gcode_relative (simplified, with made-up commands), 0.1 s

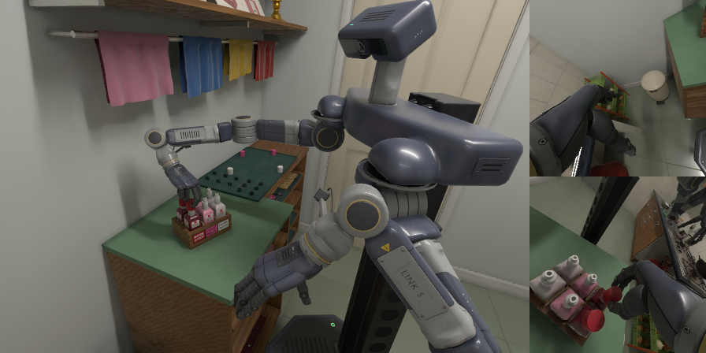R 545 -177 174, 0 0 -100, -82 57 0, 24, tips 15 25 124, 24 65 125, 6 64 125, -10 43 56, -22 42 51. L 293 294 264, 0 0 -100, -100 0 0, 96, tips 15 12 123, 21 -106 124, 4 -106 125, -13 -107 122, -28 -104 102. Base. Camera 343 619 678, -6 -89 -45, -100 5 4

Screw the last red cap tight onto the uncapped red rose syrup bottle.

T1 G91 G1 X-0.2 Y-0.1 Z-2.0 A0.0 B0.0 C0.0 S8.9
